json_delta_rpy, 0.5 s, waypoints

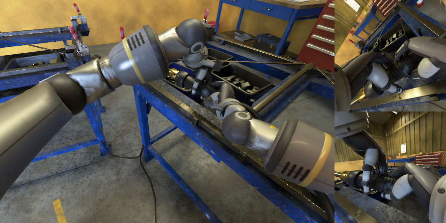R 781 98 206, 49 71 -50, 86 -28 43, 25, tips 13 14 104, 17 54 106, 3 49 105, -10 45 102, -24 72 93. L 782 128 218, -1 7 -100, -98 19 2, 69, tips 13 1 105, 18 -80 105, 3 -80 105, -10 -81 102, -23 -78 90. Camera 315 35 521, 68 31 -67, 41 -91 0

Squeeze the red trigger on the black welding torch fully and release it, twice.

{"right": {"position": {"x": -0.8, "y": 0.0, "z": 2.4}, "rotation": {"roll": 1.1, "pitch": -0.2, "yaw": 0.1}, "grip": 0.12, "thumb": {"thumb_x": 10.8, "thumb_y": 41.3, "thumb_z": -17.9}, "index": {"index_x": -0.4, "index_y": -26.5, "index_z": -12.6}, "middle": {"middle_x": 1.0, "middle_y": -7.0, "middle_z": -3.0}, "ring": {"ring_x": -0.1, "ring_y": 0.5, "ring_z": 0.0}, "little": {"little_x": 0.0, "little_y": 1.3, "little_z": -0.6}}, "left": {"position": {"x": -0.6, "y": -0.3, "z": 0.5}, "grip": 0.63, "thumb": {"thumb_x": 0.0, "thumb_y": -10.0, "thumb_z": 0.0}, "index": {"index_x": 0.0, "index_y": 10.9, "index_z": 0.0}, "middle": {"middle_x": 0.0, "middle_y": 10.8, "middle_z": 0.0}, "ring": {"ring_x": 0.0, "ring_y": 10.9, "ring_z": 0.0}, "little": {"little_x": 0.0, "little_y": 11.8, "little_z": 1.0}}}
